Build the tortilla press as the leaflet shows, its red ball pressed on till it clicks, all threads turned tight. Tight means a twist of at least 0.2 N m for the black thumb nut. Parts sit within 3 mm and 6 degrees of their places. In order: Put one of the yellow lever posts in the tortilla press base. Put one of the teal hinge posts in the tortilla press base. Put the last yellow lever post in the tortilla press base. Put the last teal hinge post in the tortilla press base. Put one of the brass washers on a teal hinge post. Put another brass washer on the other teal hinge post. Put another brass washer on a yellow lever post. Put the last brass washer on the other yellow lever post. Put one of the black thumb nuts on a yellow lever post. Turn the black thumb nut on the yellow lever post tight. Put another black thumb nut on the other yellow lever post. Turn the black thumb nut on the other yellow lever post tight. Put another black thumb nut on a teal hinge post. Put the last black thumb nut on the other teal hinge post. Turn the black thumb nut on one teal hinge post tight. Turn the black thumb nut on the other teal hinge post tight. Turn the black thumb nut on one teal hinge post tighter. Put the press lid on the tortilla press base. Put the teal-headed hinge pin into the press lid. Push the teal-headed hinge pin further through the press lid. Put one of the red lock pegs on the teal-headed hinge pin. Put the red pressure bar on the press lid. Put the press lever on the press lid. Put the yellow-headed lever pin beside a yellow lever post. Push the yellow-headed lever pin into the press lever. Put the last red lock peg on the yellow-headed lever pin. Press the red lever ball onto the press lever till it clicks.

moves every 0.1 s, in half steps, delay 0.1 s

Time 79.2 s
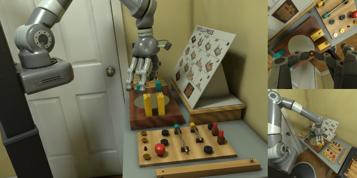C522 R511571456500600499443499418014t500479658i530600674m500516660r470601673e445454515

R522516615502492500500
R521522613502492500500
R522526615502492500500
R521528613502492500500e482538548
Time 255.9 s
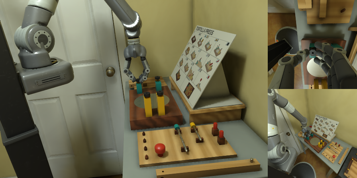C522 R496586504500600500597500477021t500479676i530516677m500523678r470518677e435440502

R502502498498614500500t500503498r500502500
R502502498498614498500
R502502498500614498500t500507498i500499500m500495499r500499500
R500502498500614500500t500512497i500497499m500493498r500497499
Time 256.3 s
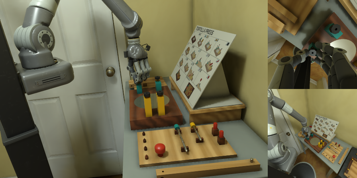C522 R497586504500600500544500410021t500477676i530517678m500522678r470520677e429445514

R500502498500614500500t500517494i500494498m500490497r500494498
R500502496498614500500
R500502494498614500500t500513495i500497499e473550564
R498502494500614500500t500510496i500501500m500492498r500500501
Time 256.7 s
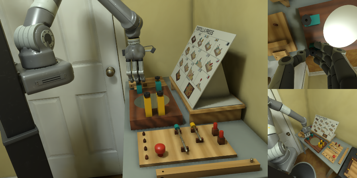C522 R497586504500600500459500409019t500479676i530512676m500522678r470514676e424454526

R498502494500606500500t500508497i500503501m500494498r500502501
R498502496500566500500t500506498m500495498r500503501
Rt500505499i500503501m500495499r500503501
R496502496t500504499m500495499
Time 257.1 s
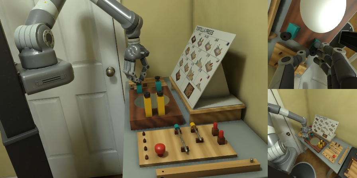C522 R497586504501600500414501449020t500479676i530514676m500523678r470516677e421460533

R496502496498500502500m500493498
Rm500494498r500501500
Ri500501500m500495498r500501500
Rt500503499m500497499
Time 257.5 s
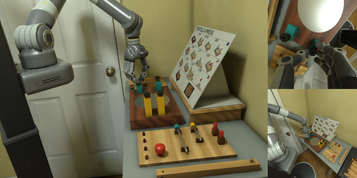C522 R497586504500600500413500450021t500478676i530516677m500522678r470518677e421461534

R498500496t500501500m500499500
Rt500499500m500501500
R498500496t500498500i500502500m500502500r500502500
R498498496500490500500t500497500i500503500m500504500r500503500
R498498498500452500500t500496500i500505500m500505500r500505500
R498500498500412502500t500493500i500509501m500505500r500508501
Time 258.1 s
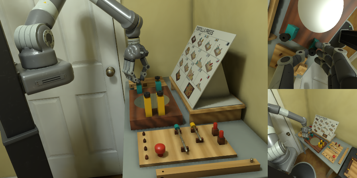C522 R497585504500600500418500443027t500474677i530518677m500525678r470520677e421458531

R500500498500394502500t500493499i500508501m500502500
R502500500500392500500i500506501
R502500502500392500500t500499499
R500498500500392500500t500501500i500502500
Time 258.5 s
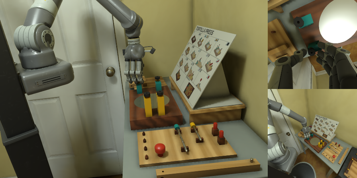C522 R497586503500600500473500404036t500468676i530526678m500528678r470527678e426451523

R500498500502392500500r500501500
R500500500502392500500
R502500500500392500500t500501500
R502500502500392500500
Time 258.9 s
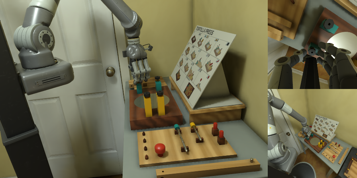C522 R497586504500600500553500415036t500469676i530528678m500528678r470528678e431443510

R500498502500392502500
R500498500500392502500
R500500500500392500500e515488469
R498500500500392500500
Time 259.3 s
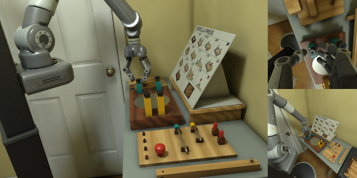C522 R497585504500600500600500494035t500469676i530528678m500528678r470528678e436439499

R498500500500392500500
R500500500500392500500
R500500500500392500500
R500500500500392502500
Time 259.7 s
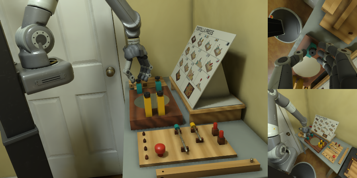C522 R497586504500600500571500570035t500469676i530528678m500528678r470528678e439437491

R498500500500392502500
R500500500500392500500
R500500500500392500500
R498500500500392500500e510498475
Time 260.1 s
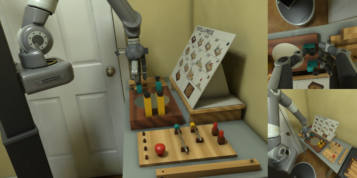C522 R497586504500600500496500600035t500469676i530528678m500528678r470528678e443436484

R500500500500392500500
R500500500500392502500
R500498498500392502500
R500500498502392500500
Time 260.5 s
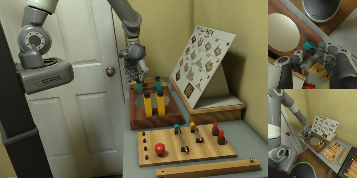C522 R497586504500600499423500564035t500469676i530528678m500528678r470528678e445436478

R498500500502392500500
R500500500500398500500
R500500500500438500500
R500500500500480500500
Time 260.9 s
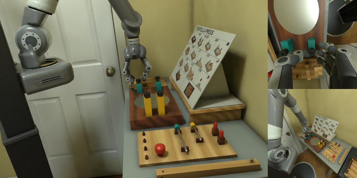C522 R497586504500600500400500492035t500469676i530528678m500528678r470528678e448437472

hold
hold
Rt500505500i500495500m500494500r500495500
R500502500
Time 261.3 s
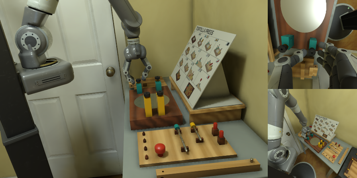C522 R496586504500600500401500489034t500470676i530527678m500527678r470527678e448437472

Rt500505500m500494500r500495500
R500502500500504500500t500505500i500495500m500495500r500494500
R500502500500518500500t500501500i500499500m500499500r500499500e495500512
R500502500500538500500t500511496i500495499m500494498r500495498
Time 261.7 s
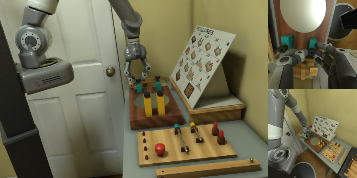C522 R497586504500600500400500492024t500474676i530522678m500522679r470521678e448437472

R498500500500570500500t500522490i500490496m500488495r500490495
R500500500500600500500t500529486i500486495m500484494r500486494
R498500500500612500500r500489496
R496498500500614500500t500525489i500493498m500481494r500493499
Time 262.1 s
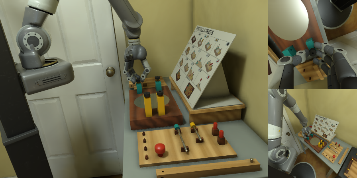C522 R497586504500600500419500559019t500480674i530510674m500522678r470509673e446437478

R494498502500616500500t500523490
R494498504500616500500t500520492i500500501m500481494r500500501
R496498504498614500500t500517493i500503501m500484495r500502501
R496498504498614500500t500513495i500505502m500486496r500504502e481502542
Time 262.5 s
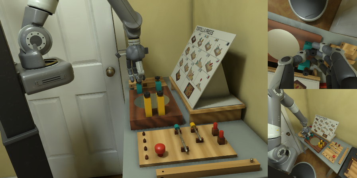C522 R497586503500600500494500600019t500480674i530508674m500523678r470507674e443437484

R499498506500614500500t500510497i500506502m500488497r500506502
R500498506500614500500t500507497i500505502m500489497r500506502
R500500504498614500500t500507498i500505502m500491498
R500500504498614500500t500506497r500504501
